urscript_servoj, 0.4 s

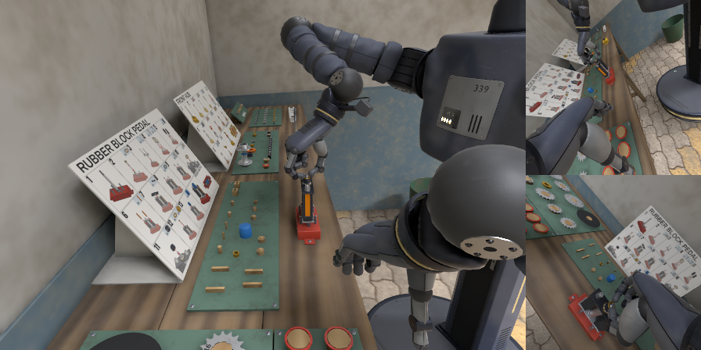R joints 115 37 -115 134 61 -75 103, 441 -101 131, -1 0 -100, 100 -1 -1, 3, tips 17 33 107, 18 59 108, 7 44 68, -10 42 60, -21 40 55. L joints 52 48 -30 92 99 -102 -59, 496 265 140, 1 0 -100, 11 99 0, 96, tips 15 12 123, 21 -106 124, 4 -106 125, -13 -107 122, -28 -104 102. Torso joints 639. Base. Camera 708 494 447, -24 -87 -42, -95 30 -7
servoj([2.0111, 0.6397, -2.0009, 2.3324, 1.0626, -1.3094, 1.8012]) # right
rq_move(246) # right
set_thumb([0.017, 0.033, 0.107]) # right
set_index([0.018, 0.059, 0.108]) # right
set_middle([0.007, 0.044, 0.068]) # right
set_ring([-0.010, 0.042, 0.060]) # right
set_little([-0.021, 0.040, 0.055]) # right
servoj([0.9162, 0.8396, -0.5185, 1.6122, 1.7344, -1.7875, -1.0310]) # left
rq_move(0) # left
set_thumb([0.015, 0.012, 0.123]) # left
set_index([0.021, -0.106, 0.124]) # left
set_middle([0.004, -0.106, 0.125]) # left
set_ring([-0.013, -0.107, 0.122]) # left
set_little([-0.028, -0.104, 0.102]) # left
set_torso([0.639])
set_base([0.000, 0.000, 0.0000])

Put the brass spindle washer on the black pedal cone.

rq_move(230) # right
set_thumb([0.017, 0.029, 0.107]) # right
set_index([0.018, 0.063, 0.108]) # right
set_middle([0.007, 0.044, 0.069]) # right
set_ring([-0.010, 0.042, 0.061]) # right
set_little([-0.021, 0.040, 0.056]) # right
set_base([0.000, 0.000, -0.0001])
